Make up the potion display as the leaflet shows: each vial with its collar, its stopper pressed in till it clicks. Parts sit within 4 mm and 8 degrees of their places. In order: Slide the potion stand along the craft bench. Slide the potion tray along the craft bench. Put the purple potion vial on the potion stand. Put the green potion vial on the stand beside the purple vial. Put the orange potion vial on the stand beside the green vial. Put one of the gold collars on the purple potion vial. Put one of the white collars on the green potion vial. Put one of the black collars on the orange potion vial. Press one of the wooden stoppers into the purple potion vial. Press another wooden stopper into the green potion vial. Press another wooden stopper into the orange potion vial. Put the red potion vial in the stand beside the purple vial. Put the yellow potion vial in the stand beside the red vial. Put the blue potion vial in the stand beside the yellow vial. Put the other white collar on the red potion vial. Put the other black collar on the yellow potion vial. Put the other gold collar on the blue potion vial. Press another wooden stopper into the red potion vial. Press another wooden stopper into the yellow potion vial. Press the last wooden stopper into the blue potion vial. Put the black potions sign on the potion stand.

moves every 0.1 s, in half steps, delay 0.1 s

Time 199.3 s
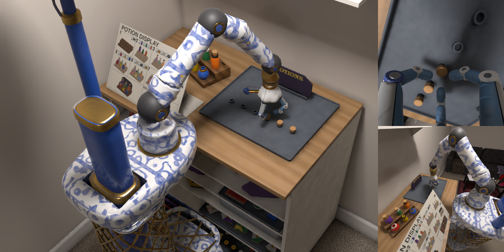C545 R562844599500600500561500579035t500475633i522512632m478513632e510719581

R493532507
R496528502
R500518500
hold
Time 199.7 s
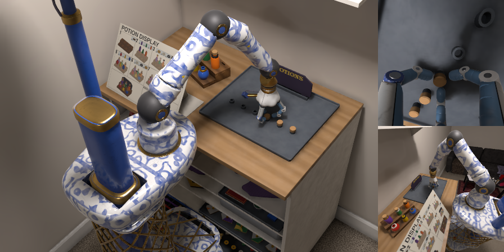C545 R561850600500600500561500579035t500475633i522512632m478513632e512722583

hold
hold
Rt500505500i496498500m504498500
hold
Rt500505500i496498500m504498500
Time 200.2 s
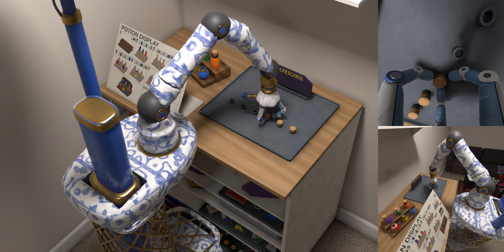C545 R561850600500600500561500579031t500477633i520512632m479512632e513723583

Rt500503500i496498500m504498500
Rt500498500i496498500m504498500
Ri496498500m504497500
Ri496497500m499500500
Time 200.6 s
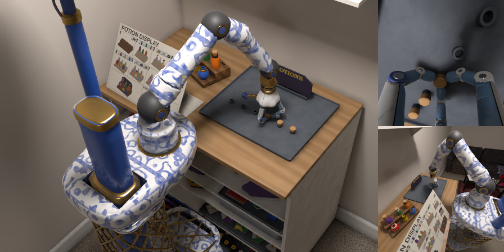C545 R561850600500600500561500579024t500479633i516509633m483510633e513723583

Rt500501500i499500500m501499500
Rt500507497i493496495m508496495
Rt500511494i488493490m514492490
Rt500511494i488493490m514492490
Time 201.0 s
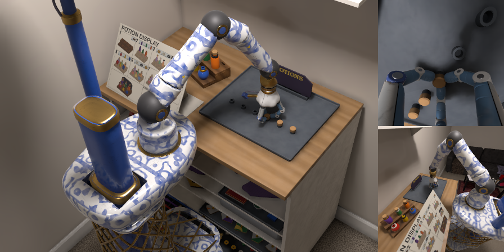C545 R561850600500600500561500579020t500479632i513508632m485509632e513723583

Ri488493491
hold
R500496500t500510494i487493491
R500482500m514491490
R498462499i487492490m514491489
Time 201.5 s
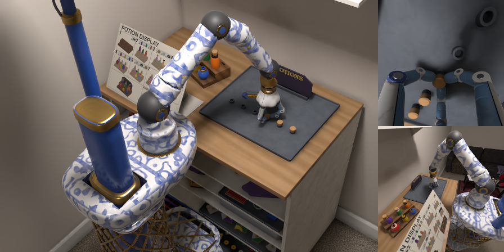C545 R561850600500600500561500579020t500480632i513508631m485509632e513723583

R488440506502502501500t500511494i486492490m515491489
R472420522t500511493
R454420541500504500500t500512493i485492489m516490488
R433440556499508502500t500513492i483491487m518489486
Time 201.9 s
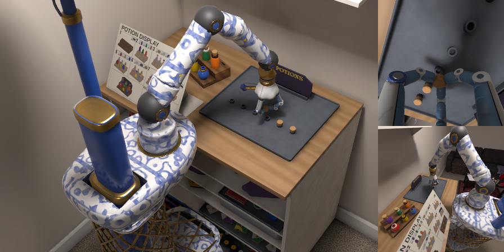C545 R559838602500600501562499578019t500480632i513508631m485509632e506715581

R422460567499508502500
R417474571499508502500
R414484572500508503500e444486526
R412490575502508501500
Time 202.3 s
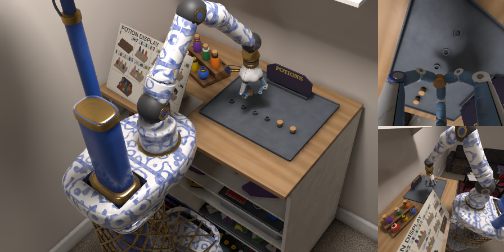C545 R543828616500600500566500575019t500480631i513508631m485509632e493708584

R414496576500508500500
R417498576502510501500
R419500579500508503500
R421500583500508503500
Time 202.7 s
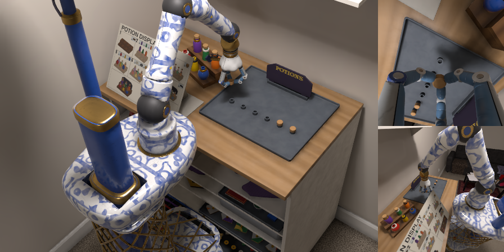C545 R525827632501600500571499570019t500480631i513508631m485509632e482707590

R424500586502508501500
R428498586502508501500
R433498590500508500500
R437500592500510500500
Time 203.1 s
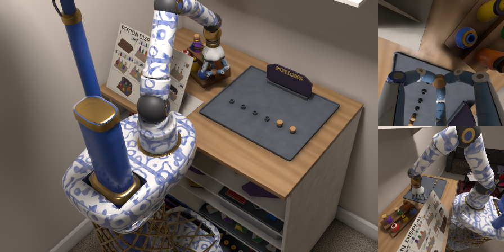C545 R509827650500600500575500566019t500480631i513508631m485509632e474710598

R440500595502510501500
R441498596502508501500
R443498597502508501500
R445500598503508500500
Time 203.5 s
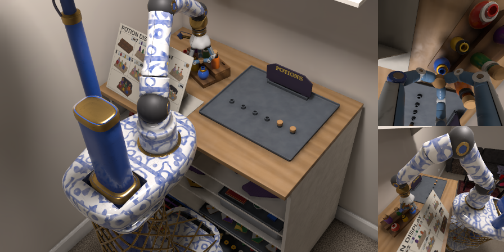C545 R496827671500600499580501560019t500480631i513508631m485509632e468718608

R446502596503508500500
R446504596503508500500
R453510582502506501500
R468518558502504501500
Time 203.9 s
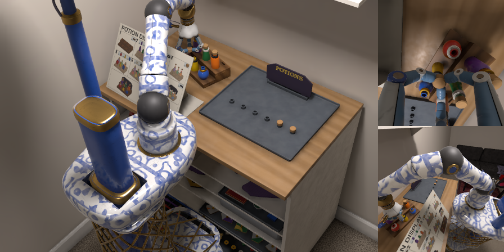C545 R484827692500600500583500555019t500481631i513508631m485509632e463732619

R483516534
R492508514503502500500
hold
hold
